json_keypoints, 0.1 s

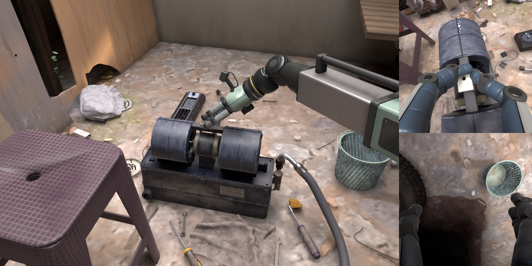R 654 107 410, 0 0 -100, 0 100 0, 126, tips 0 -75 146, 12 74 147, -12 74 147. L 464 742 293, -8 73 -68, 95 -16 -28, 6, tips 0 15 144, 12 1 143, -12 -17 147. Camera -313 536 857, 77 23 -60, 27 -96 -1
{"right": {"points": [654.5, 106.8, 529.8, 654.5, 33.6, 409.9, 654.5, 179.7, 409.7], "thumb": [0.0, -74.9, 145.6], "index": [11.5, 73.6, 146.7], "middle": [-11.5, 73.6, 146.7]}, "left": {"points": [473.9, 654.6, 375.0, 476.6, 740.0, 289.7, 452.3, 744.0, 296.9], "thumb": [0.0, 15.0, 144.4], "index": [11.5, 1.5, 142.9], "middle": [-11.5, -16.8, 146.8]}}

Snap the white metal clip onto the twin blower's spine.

{"right": {"points": [654.5, 106.8, 529.8, 654.5, 33.7, 409.9, 654.5, 179.8, 409.8]}, "left": {"points": [473.8, 654.8, 375.0, 473.8, 740.6, 290.4, 454.9, 743.8, 296.0], "thumb": [0.0, 5.0, 140.4], "index": [11.5, 2.3, 142.5], "middle": [-11.5, -1.8, 140.8]}}
